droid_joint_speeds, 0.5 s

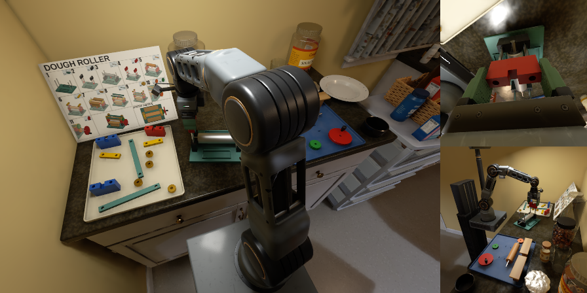R joints -10 16 95 0 70 -61, 499 80 162, -1 0 -100, 95 -32 -1, 76. Torso joints 520. Base. Camera 12 142 602, 59 -20 -78, -32 -95 0

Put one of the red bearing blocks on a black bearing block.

[0.00, 0.04, 0.08, 0.00, -0.13, 0.00, 0.30, 0.000, 0.000, 0.000, 0.000]
